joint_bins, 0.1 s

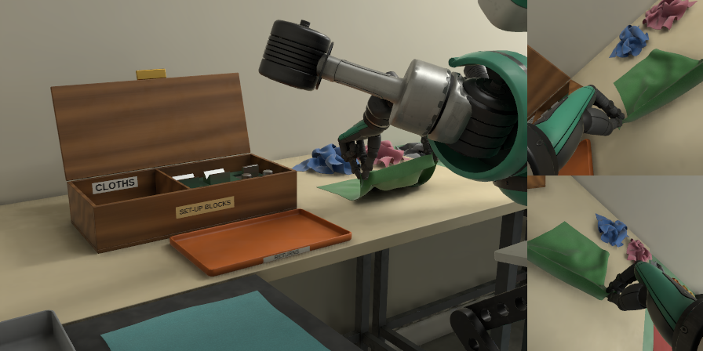R joints 93 58 -81 133 54 -84 74, 462 -131 88, 0 0 -100, 100 1 0, 0, tips 15 40 125, 25 50 125, 7 49 126, -10 43 56, -22 42 51. L joints 127 46 -117 130 61 -69 92, 460 92 78, 0 -1 -100, -100 0 0, 0, tips 14 -39 125, 24 -47 124, 6 -49 126, -10 -43 56, -22 -42 50. Torso joints 200. Base. Camera -514 946 434, 82 -50 -27, -52 -85 -1

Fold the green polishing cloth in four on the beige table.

133 125 132 122 135 126 123 0 128 128 128 128 128 128 128 128 128 128 128 128 128 128 128 134 126 129 122 138 129 121 0 128 128 128 128 128 128 128 128 128 128 128 128 128 128 128 128 128 128 128
